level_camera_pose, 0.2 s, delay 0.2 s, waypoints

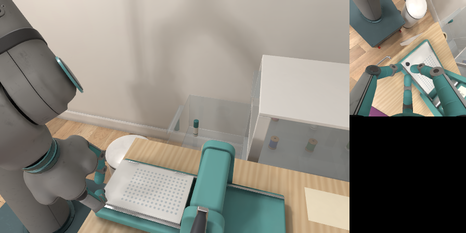R -178 448 319, 14 93 35, 98 -19 9, 22, tips 0 -26 177, 16 9 177, -16 9 177. Camera 856, -1 63 78, 100 1 0
R455612330514593535598481509022t500500500i500500500m500500500

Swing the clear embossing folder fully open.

R455612330515593535598481508002t500504500m501500500
